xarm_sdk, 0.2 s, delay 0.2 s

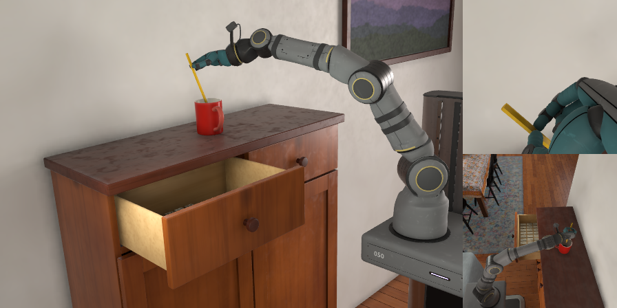R 328 -560 1363, 89 -33 -32, -37 -92 -10, 0, tips 14 30 89, 16 45 92, 5 38 54. Camera 1201 556 1520, -64 -71 -28, -73 68 -5
arm.set_servo_cartesian([328.4, -560.0, 1362.6, -163.3, -70.2, -37.8])
arm.set_gripper_position(0)
arm.move_thumb(14.4, 29.9, 89.5)
arm.move_index(15.7, 44.8, 92.4)
arm.move_middle(5.2, 37.7, 53.9)

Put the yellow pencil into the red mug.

arm.set_servo_cartesian([325.2, -557.9, 1300.5, -166.2, -64.2, -35.1])
arm.set_gripper_position(1)
arm.move_thumb(14.6, 33.0, 88.3)
arm.move_index(16.2, 41.7, 90.9)
